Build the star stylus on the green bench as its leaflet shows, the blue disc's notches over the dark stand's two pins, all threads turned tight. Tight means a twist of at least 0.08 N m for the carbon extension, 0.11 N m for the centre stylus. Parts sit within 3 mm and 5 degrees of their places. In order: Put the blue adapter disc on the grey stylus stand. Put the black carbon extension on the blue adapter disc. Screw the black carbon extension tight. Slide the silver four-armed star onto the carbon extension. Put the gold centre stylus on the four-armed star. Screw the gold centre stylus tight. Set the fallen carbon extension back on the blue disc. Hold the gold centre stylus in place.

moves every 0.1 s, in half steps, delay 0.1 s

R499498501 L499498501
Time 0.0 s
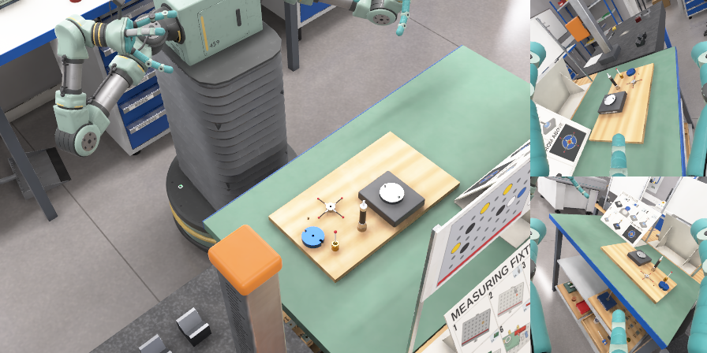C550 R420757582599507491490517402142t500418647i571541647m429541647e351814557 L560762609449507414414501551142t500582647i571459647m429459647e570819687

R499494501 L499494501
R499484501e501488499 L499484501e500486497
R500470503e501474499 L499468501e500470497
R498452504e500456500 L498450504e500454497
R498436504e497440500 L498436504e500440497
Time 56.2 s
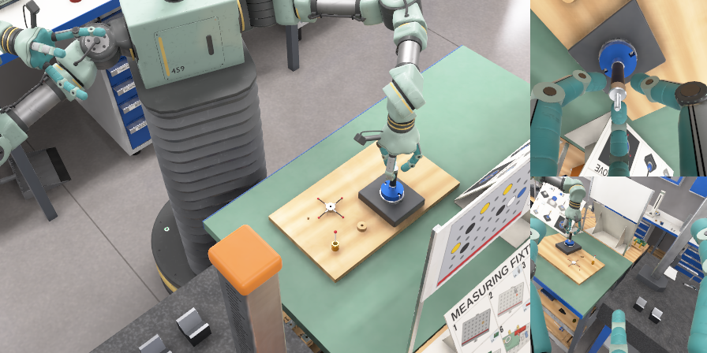C550 R386722523592507462461517409142t500418647i571541647m429541647e312779519 L557806509500600500443500582029t500523646i520489646m480489646e563740580

L499498502500392500500
L498498503500364500500
L500498504500352500500
L500498504500348500500
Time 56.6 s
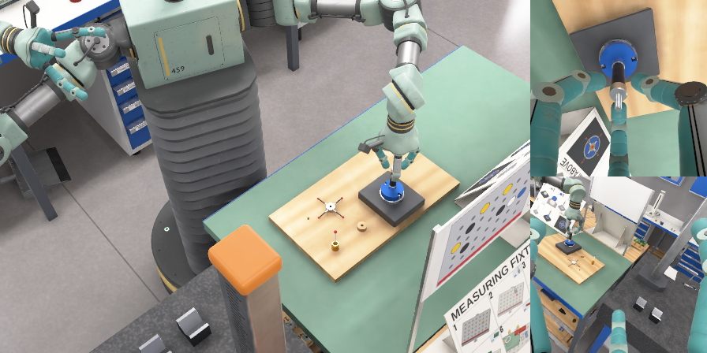C550 R386722523592507462461517409142t500418647i571541647m429541647e312779519 L557806509500600500415500552030t500523647i520488646m480489647e564741580

L501498503500346500500
L499498502500346500500
L499498502500346500500
L499496502500346500500
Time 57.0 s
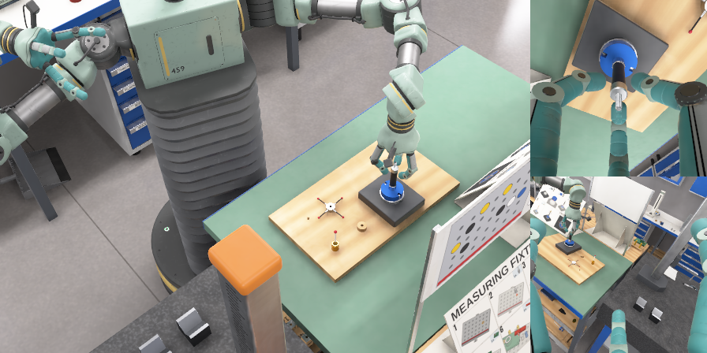C550 R386722523592507462461517409142t500418647i571541647m429541647e312779519 L557806509500600500405500468030t500523647i520488646m480489647e564744580

L501498503500346500500
L500498504500344500500
L501498503500344500500
L498498503500346500500
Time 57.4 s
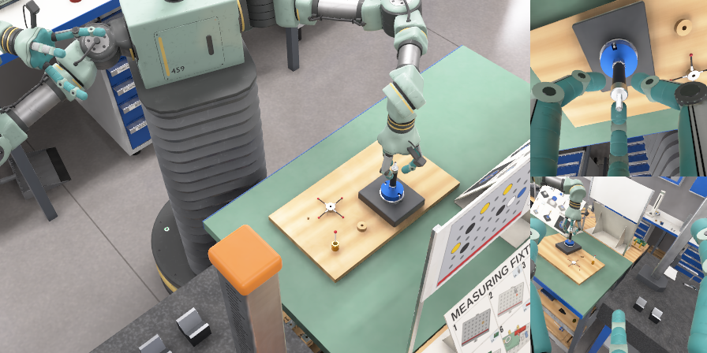C550 R386722523592507462461517409142t500418647i571541647m429541647e312779519 L557806509500600500448500415030t500523647i520488646m480489647e564746580

L499496502500346500500
L499496502500346500500
L499498502501346498500
L499498502501346498500
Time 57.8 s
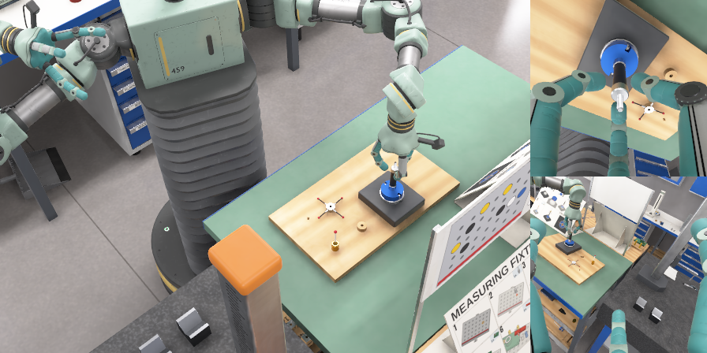C550 R386722523592507462461517409142t500418647i571541647m429541647e312779519 L557806509500600500524500403030t500523647i520488646m480489647e565749580

L499498502501346498500t500492500i494504500m508504500
L499496502500346500500t500488500i490505500m511506500
L499498502500364500500t500489500i490505500
L501498503500398500500t500497500i496502500m503502499
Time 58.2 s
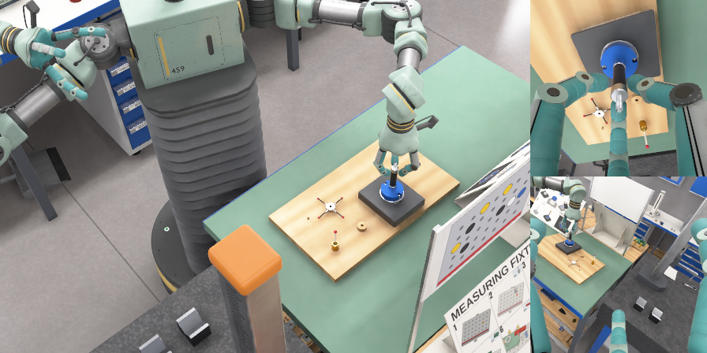C550 R386722523592507462461517409142t500418647i571541647m429541647e312779519 L557806509500600500586500449018t500516647i516491647m485492647e565751579

L500500504500436500500t500496498i496502498m506504497
Lt500490494i488506493m513509492
L498500503500486500500t500484491i482509488m519513487
Lt500483490i480510487m520514485
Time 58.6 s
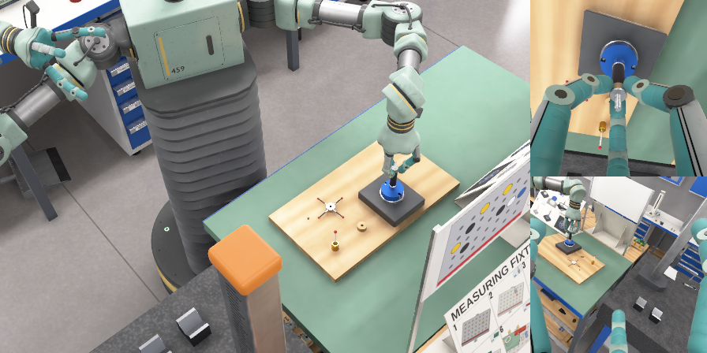C550 R386722523592507462461517409142t500418647i571541647m429541647e312779519 L557806509500600500600500492012t500514647i513493646m488492647e565753579

Li480510487m521514485
Lt500483491
Lm520515486
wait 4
L498498503500536500500
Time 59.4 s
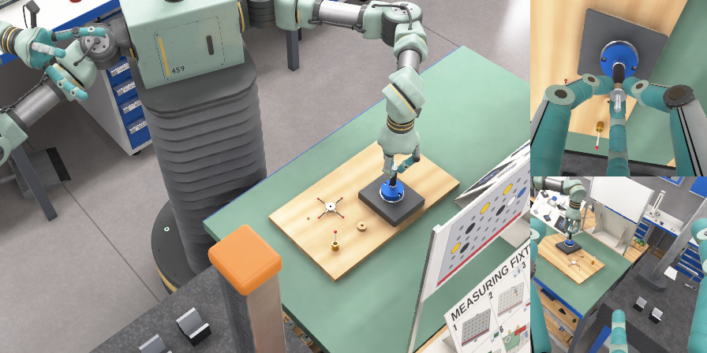C550 R386722523592507462461517409142t500418647i571541647m429541647e312779519 L557806509500600500600500493011t500513646i513493646m489492647e565753579

L498498503500574500500
L498498503500610500500
L500498504500624500500
L501498503500630500500
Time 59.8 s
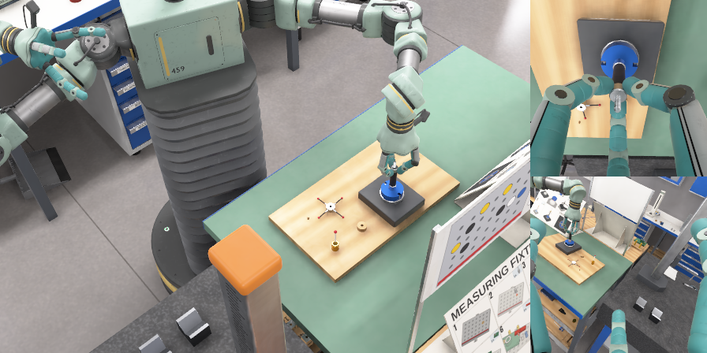C550 R386722523592507462461517409142t500418647i571541647m429541647e312779519 L556806509500600500591500459011t500513646i512493646m488493647e565752579

L501498503500632500500
L499498502500632500500
L499498502500632500500
L499498502500632500500
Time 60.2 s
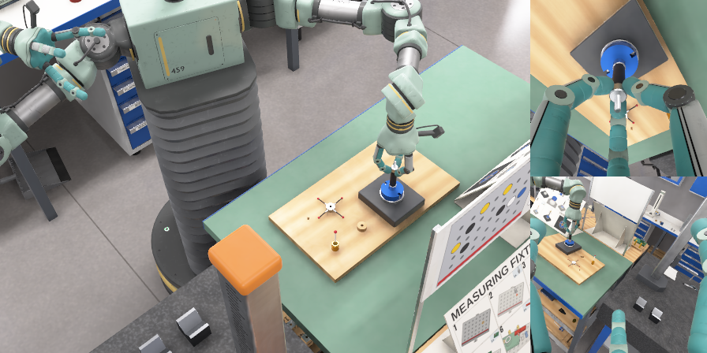C550 R386722523592507462461517409142t500418647i571541647m429541647e312779519 L556806509500600500539500408011t500513646i512493646m488493647e565749580

L500498504500632500500
L500498504500632500500
L500498504500630500500
L501498503500612500500
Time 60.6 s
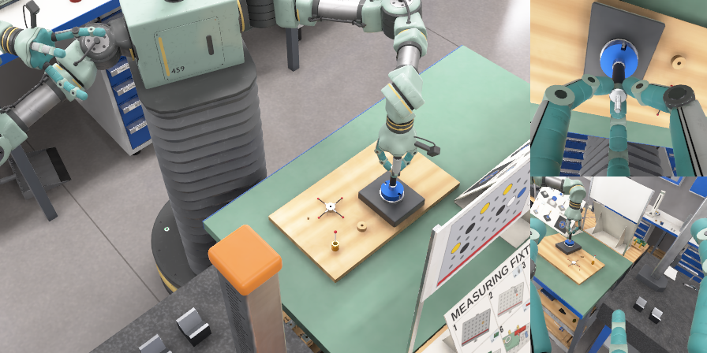C550 R386722523592507462461517409142t500418647i571541647m429541647e312779519 L556806509501600500480500402011t500513646i512493646m488493647e565747580

L501498503500592500500
L501498503500574500500
L501498503500566500500
L499498502500562500500
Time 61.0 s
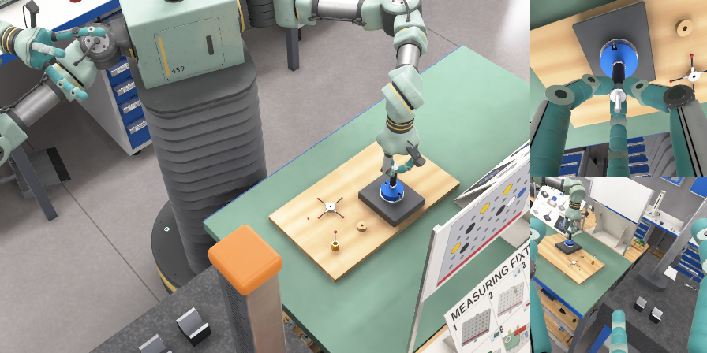C550 R386722523592507462461517409142t500418647i571541647m429541647e312779519 L556806509500600500436500423011t500513646i512493646m488493647e564745580

L499498502500560500500
L499498502500558500500
L501498503500558500500
L500498504500560500500
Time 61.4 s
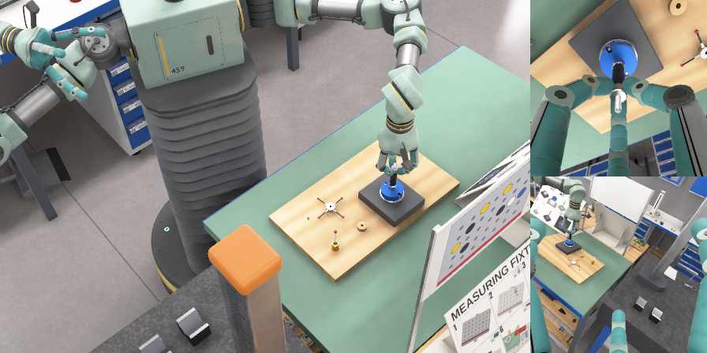C550 R386722523592507462461517409142t500418647i571541647m429541647e312779519 L556806509500600500416500446011t500513646i512492646m488493647e564745580

L500498504500560500500
L500498504500560500500
L501498503500560500500
L501498503500560500500i483514488m523512485
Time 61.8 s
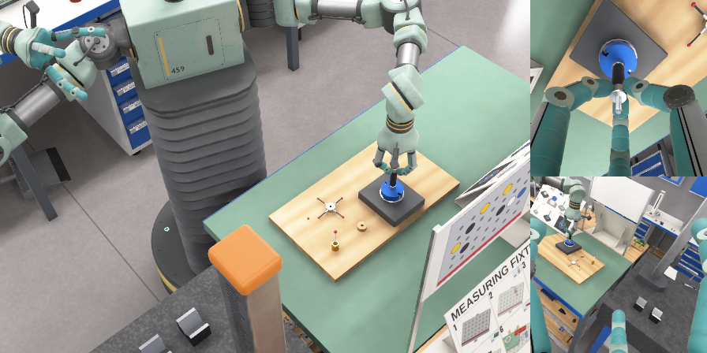C550 R386722523592507462461517409142t500418647i571541647m429541647e312779519 L556806509500600500403500474012t500513646i510491645m486495647e564744580

L499498502500560500500
L499498502500560500500i485515488m525509485
L499498502500560500500
L501498503500560500500i487517489m526506485
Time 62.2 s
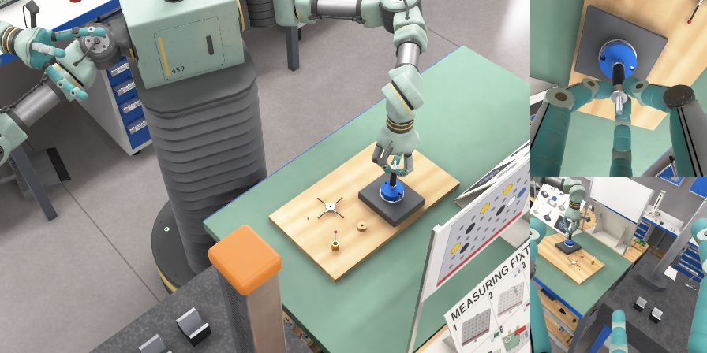C550 R386722523592507462461517409142t500418647i571541647m429541647e312779519 L556806509500600500400500504012t500513646i509490645m485497647e564743580

L501498503500560500500
L501498503500560500500t499483491i488518489m527505485
L501498503500558500500
L501498503500548500500t499483491i489519490m528504485
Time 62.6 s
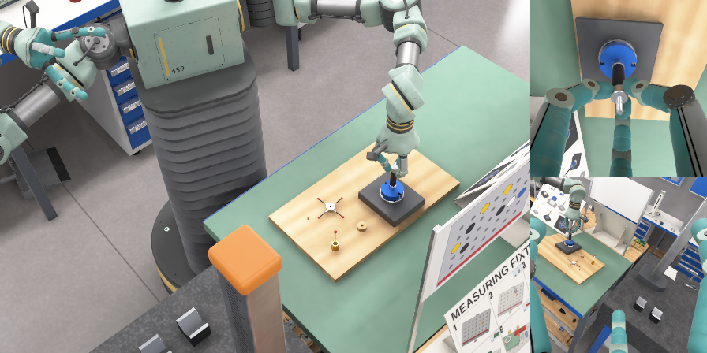C550 R386722523592507462461517409142t500418647i571541647m429541647e312779519 L556806509500600500406500534011t500513646i508490645m485497647e564742580

L501498503500538500500
L499498502500528500500t499483491i491521490m529503485
L501498503500496500500t499483491i492522489m530501484
Lt499483491
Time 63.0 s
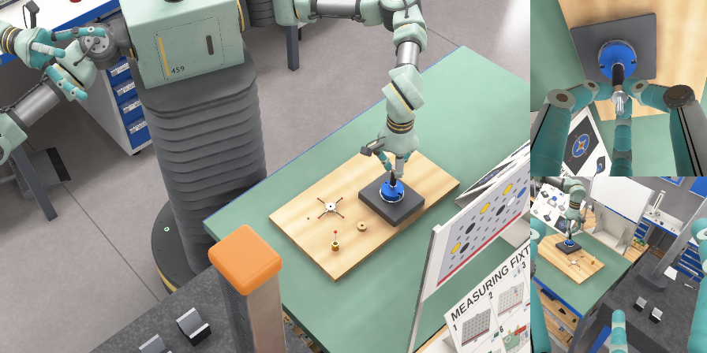C550 R386722523592507462461517409142t500418647i571541647m429541647e312779519 L556806509500600500415500552011t500513646i507489645m485498647e564741580

Lt498483490i490524487m527500485
Lt498483491m524500487
Lt498483490i487525486m524499487
Lt498483491
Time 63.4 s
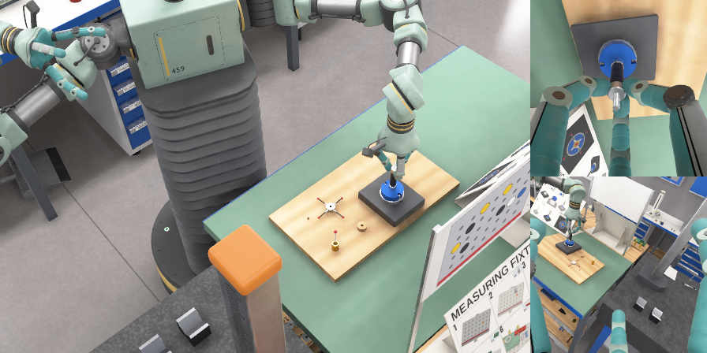C550 R386722523592507462461517409142t500418647i571541647m429541647e313779519 L557806509500600500411500546010t500513646i512490646m489497646e564742580

L499496502500508500500t498483491m524499487
L499496502500516500500t498483491m524498487
L499496502500524500500t498483491m525498487
L499498502500526500500t498483491m525497487
Lt498483491
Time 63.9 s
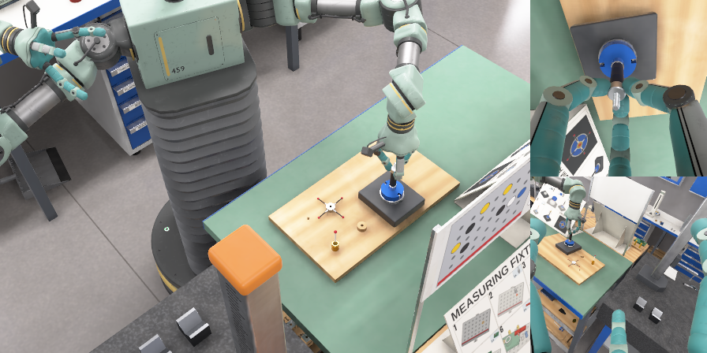C550 R386722523592507462461517409142t500418647i571541647m429541647e313779519 L557806509500600500414500551010t500513646i512489646m490497646e564741580

Lt498483491
L496498503500506500500t499483491i487526486
Lt499483491
Lt499483491
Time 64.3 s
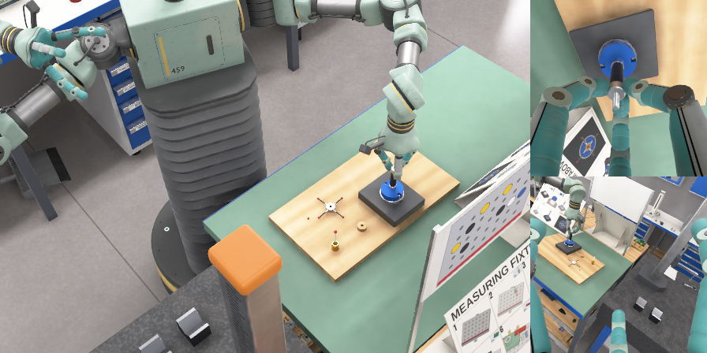C550 R386722524592507462461517409142t500418647i571541647m429541647e313779519 L557806509500600500418500557010t500513646i512489646m490497645e564741580

L499498502t499483491
Lt499488494i487516490m516502492
L499496502t500496498i497506498m505499498
Lt500501500i501500500m499499500
Lt500502500i503500500m499498500
Lt500503500i504500500m498498500
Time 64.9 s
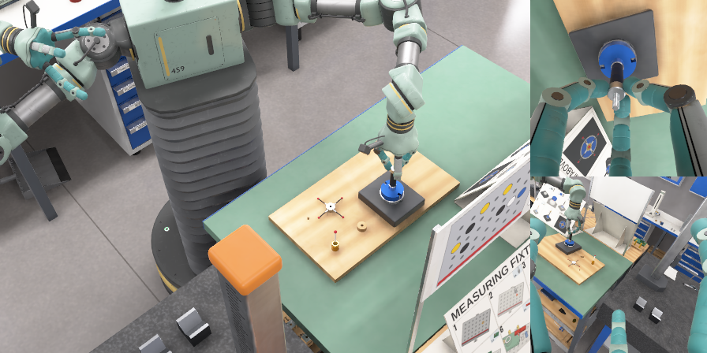C550 R386722523592507462461517409142t500418647i571541647m429541647e312779519 L557806509500600500418500558014t500514647i512487646m487497646e564741580

Lt500504500i505499500m497496500
Lt500508500i509498500m491492500
Li506500500m491491500
Li503501500m494494500
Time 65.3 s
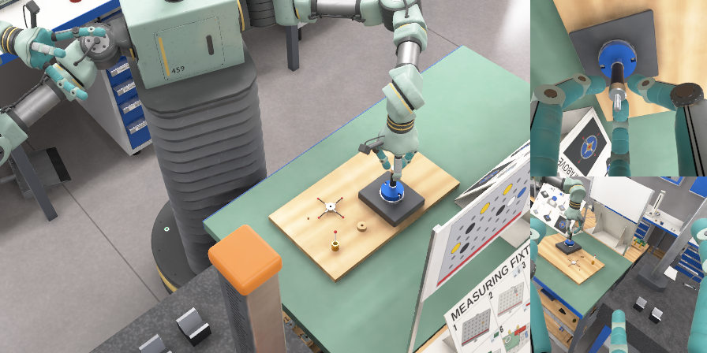C550 R386722523592507462461517409142t500418647i571541647m429541647e312779519 L557806509500600500418500558027t500521647i519486646m482492646e564741580

Lt500502500m498498500
Li500501500m501500500
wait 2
L498478503500496500500t500503500i502499500m498499500
L498458503500492500500
L494444503498478499500t500502500
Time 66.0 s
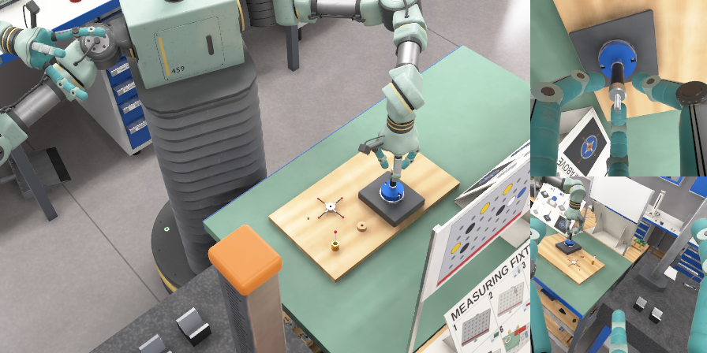C550 R386722523592507462461517409142t500418647i571541647m429541647e312779519 L557805509500600500418500557034t500525647i521487646m478488646e563740580

L489446503497466498500
L478456502493456496500
L469466503491450495500
L460478503487448495500
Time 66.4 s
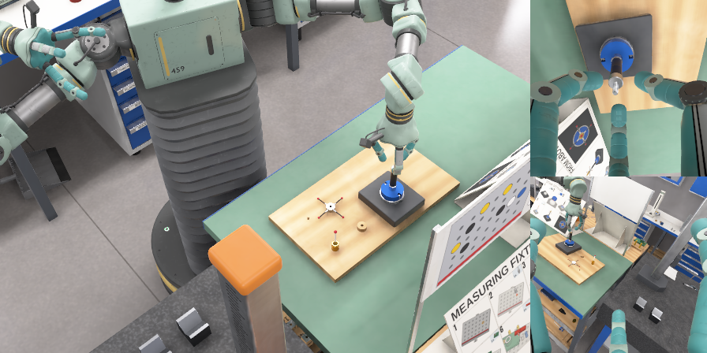C550 R386722523592507462461517409142t500418647i571541647m429541647e312779519 L555799509501600499411501546037t500527647i523486646m477487646e563738580

L455490502487448495500
L454500504484448496500
L454506504481448496500
L454510504479448497500
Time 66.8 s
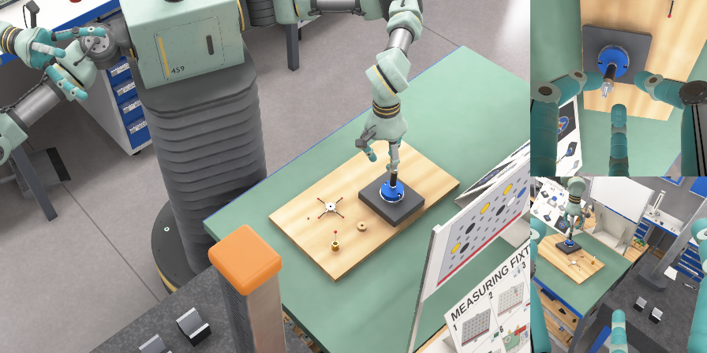C550 R386722523592507462461517409142t500418647i571541647m429541647e312779519 L549796509505600493402506521037t500527647i523486646m477487646e564738582

L455512502478448499500
L455516502478450499500
L457518503478450502500
L457520503477450503500
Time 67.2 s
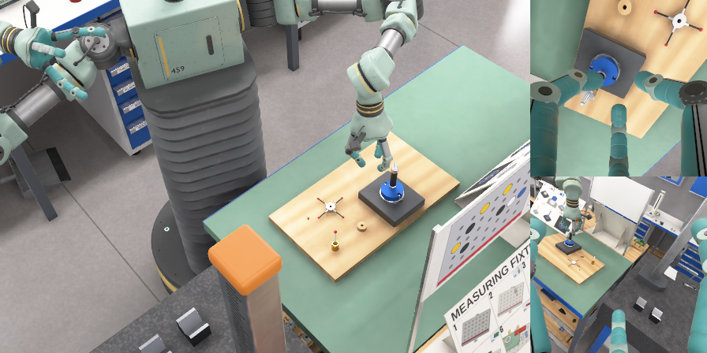C550 R386722523592507462461517409142t500418647i571541647m429541647e313779519 L543798509509598484401508493037t500527647i523486646m477487646e565740583

L459522504478450506500
L460522503479448509500
L460524503481448510500
L460526503482448513500
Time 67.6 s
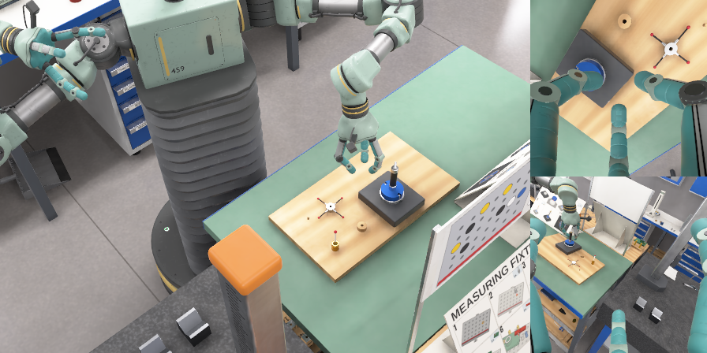C550 R386722523592507462461517409142t500418647i571541647m429541647e313779519 L537802509512596476405504468037t500527647i523486646m477487646e566744583

L460528503483450514500
L461528501487450516500
L462528502489450516500
L462530502490448517500
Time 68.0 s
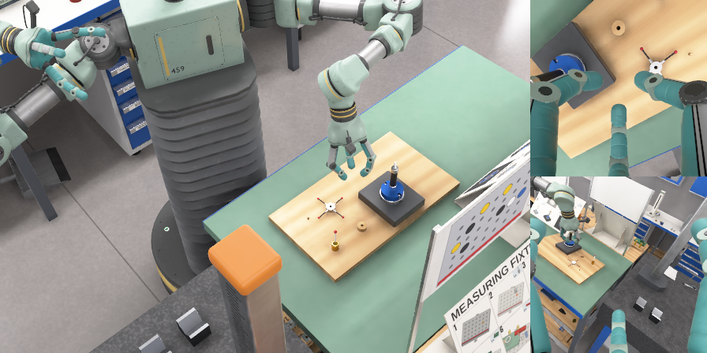C550 R386722523592507462461517409142t500418647i571541647m429541647e313779519 L531806509513595471417495444037t500527647i523486646m477487646e565748582

L464532503492448518500
L465532501492448518500
L467534502492448518500
L468536500492448518500
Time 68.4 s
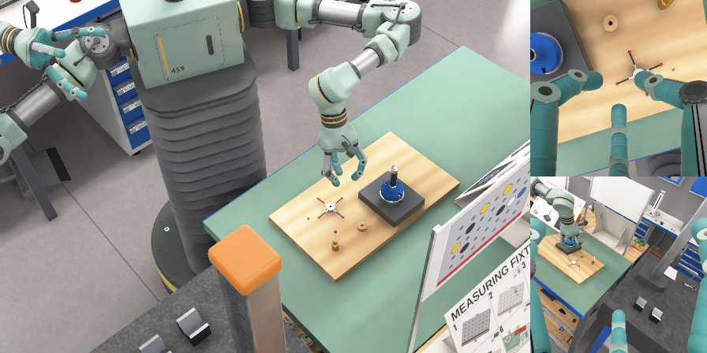C550 R386722523592507462461517409142t500418647i571541647m429541647e313779519 L525811509512595471436485425037t500527647i523486646m477487646e565753579

L469538501494450519500
L469538501494450519500
L474538501494450519500
L477540503493450517500
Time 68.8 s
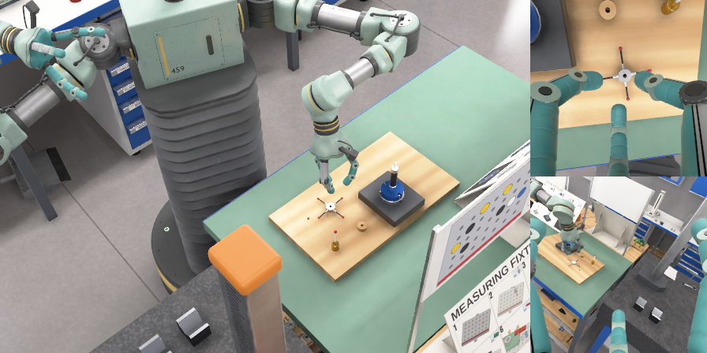C550 R386722523592507462461517409142t500418647i571541647m429541647e313779519 L520817508511595470460477412037t500527647i523486646m477487646e563758576

L483540502493450517500
L487536502495458513500
L492528502496466511500
L496518503498478508500
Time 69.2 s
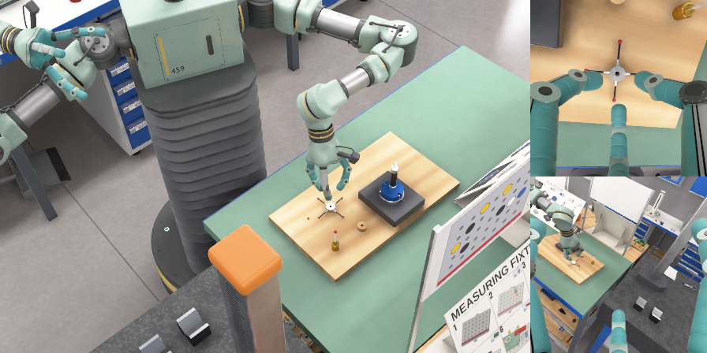C550 R386722523592507462461517409142t500418647i571541647m429541647e312779519 L517823508510595470488471405037t500527647i523486646m477487646e562766574

hold
hold
hold
hold
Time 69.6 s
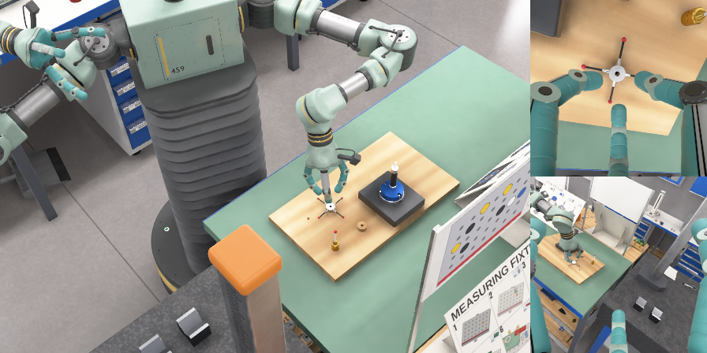C550 R386722523592507462461517409142t500418647i571541647m429541647e312779519 L517825508510595470495470405037t500527647i523486646m477487646e562767574

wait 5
L503502499506500501500
L503506495513500505500
L505514487526500507500
L505518482533500511500
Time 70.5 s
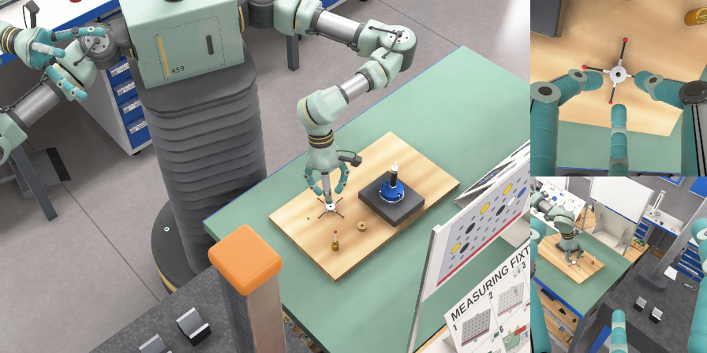C550 R386722524592507462461517409142t500418647i571541647m429541647e313779519 L517826508509596473496474404037t500527647i523486646m477487646e562767573

L505522480537500512500
L506522481536500513500
L503522486531500510500
L503524490523500508500
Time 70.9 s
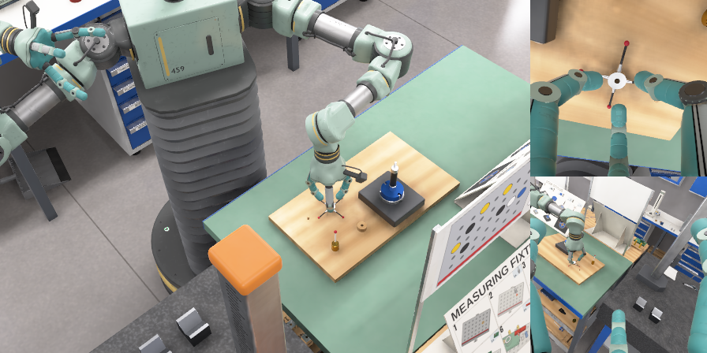C550 R386722523592507462461517409142t500418647i571541647m429541647e313779519 L518830505502600494497494400037t500527647i523486646m477487646e558767566

L502526497513500505500
L501528498
L502522501
hold
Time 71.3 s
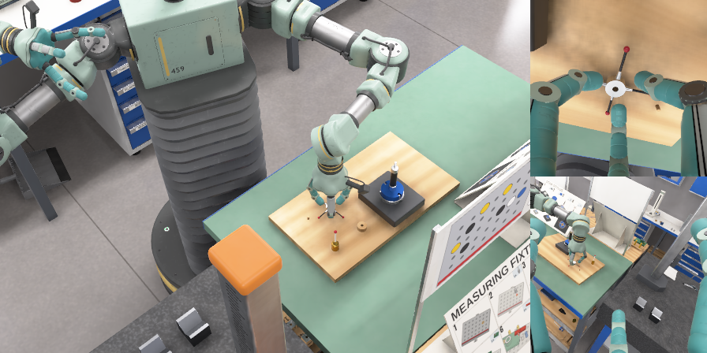C550 R386722523592507462461517409142t500418647i571541647m429541647e312779519 L518834504500600500497500400037t500527647i523486646m477487646e556768564

hold
Lt500496500i497502500m503501500
Lt500488500i491506500m509505500
Lt500488500i491506500
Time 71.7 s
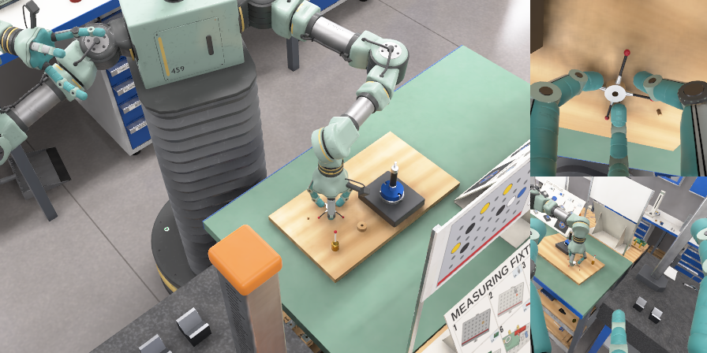C550 R386722523592507462461517409142t500418647i571541647m429541647e312779519 L518835504500600500497500400029t500522647i520488646m480488646e556769564

Lt500489500i490506500m510505500
Lt500495500i499500500m503502500
Lt500499499i497501498
Lt500497497i492503496m507503496
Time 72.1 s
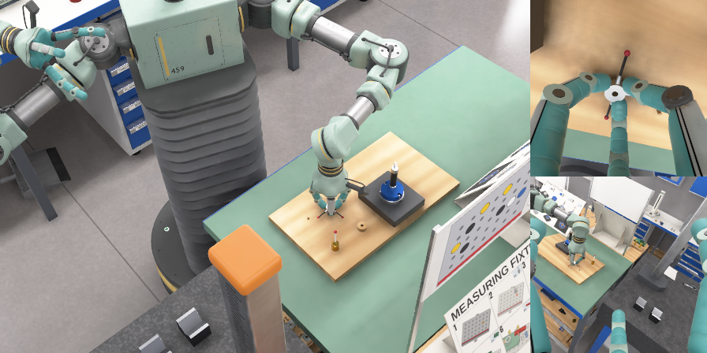C550 R386722523592507462461517409142t500418647i571541647m429541647e312779519 L518835504500600500497500400018t500513647i517491648m483491648e556769564

Lt500494496i488506494m511505494
Lt500493497i487506494m512506494
Li488506494m511505494
hold
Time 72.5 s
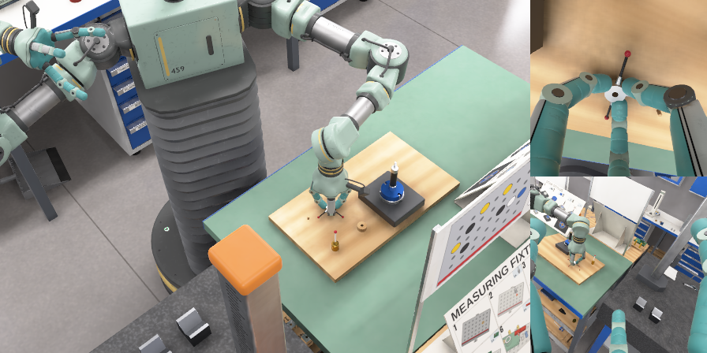C550 R386722523592507462461517409142t500418647i571541647m429541647e312779519 L518835504500600500497500400015t500513646i515492646m484492646e556769564

hold
L501480503500494500500
L501462503500488500500
L503440502500474500500
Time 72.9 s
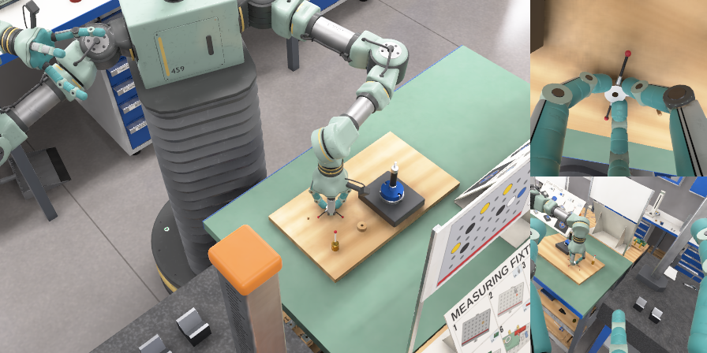C550 R386722523592507462461517409142t500418647i571541647m429541647e312779519 L518835504500600500498500400015t500513646i515493646m484492646e556769564

L505430503500464500500
L507422504500454500500
L511420504500448500500
L516418504500446500500
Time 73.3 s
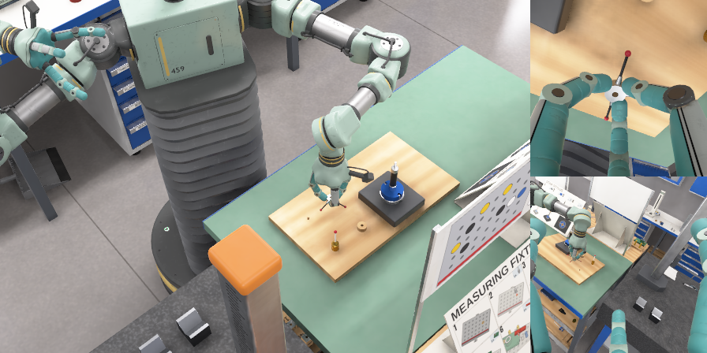C550 R386722523592507462461517409142t500418647i571541647m429541647e312779519 L519825504500600500516500401015t500513646i515493646m484492646e557765564

L522418505502446501500
L528420507502446501500
L533422507500446500500
L540426506500444500500
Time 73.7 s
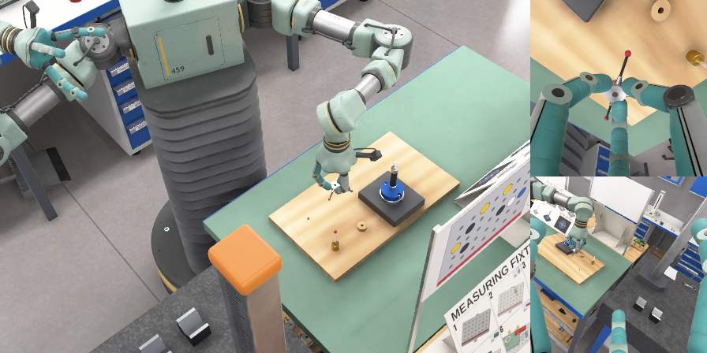C550 R386722523592507462461517409142t500418647i571541647m429541647e312779519 L522812505500600500546500411015t500513646i515493646m484492646e558758566

L546430507500444500500
L552436509500444500500
L557440509500446500500
L561446509500446500500
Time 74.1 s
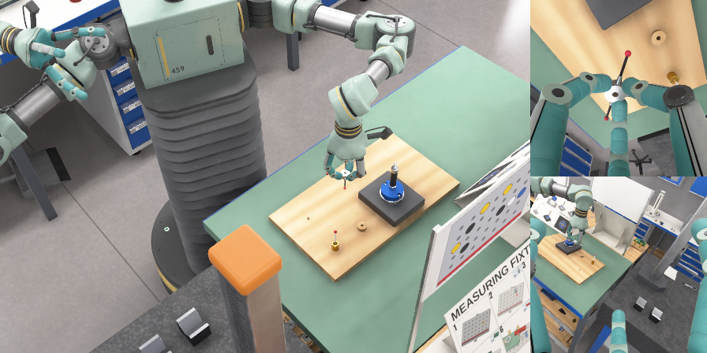C550 R386722523592507462461517409142t500418647i571541647m429541647e312779519 L528803505500600500567500425015t500513646i515493646m484492646e559754568

L568450510500446500500i488504494m511504495
L570458509500446500500
L574464511500446500500
L577472511500446500500
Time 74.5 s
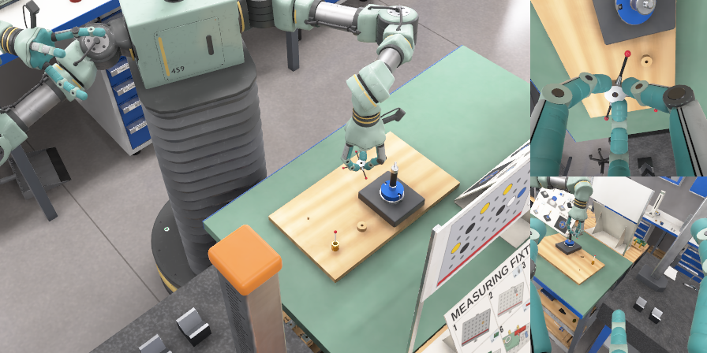C550 R386722523592507462461517409142t500418647i571541647m429541647e312779519 L538796507500600500585500447015t500512646i515492646m484492646e561750572

L578478512500446500500
L578484512501446498500
L576492512501448498500
L563500510501456498500
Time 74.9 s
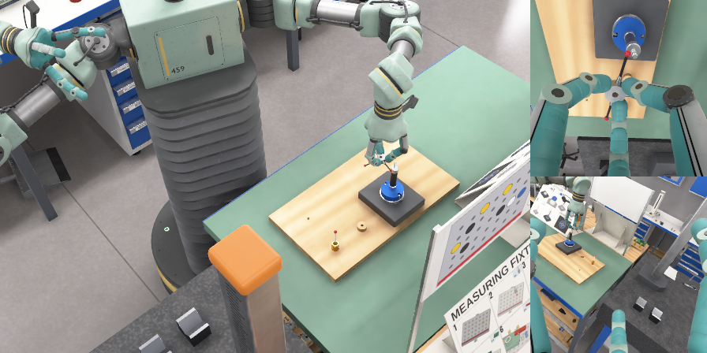C550 R386722523592507462461517409142t500418647i571541647m429541647e312779519 L550793508500600500596500472015t500512646i515492646m484492646e563749575

L550506509498464499500
L533506507498476499500
hold
hold
